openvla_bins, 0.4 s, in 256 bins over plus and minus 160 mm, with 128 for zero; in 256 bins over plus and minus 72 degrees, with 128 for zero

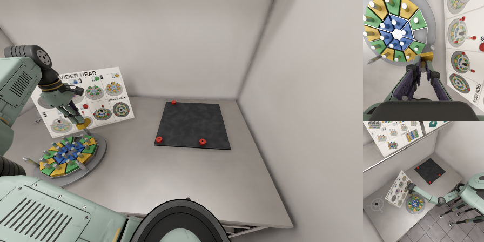R -457 -11 536, 1 73 69, -22 -67 71, 11. Base. Camera 508, 0 -73 -68

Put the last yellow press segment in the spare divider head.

90 163 140 128 126 126 14 128 128 128
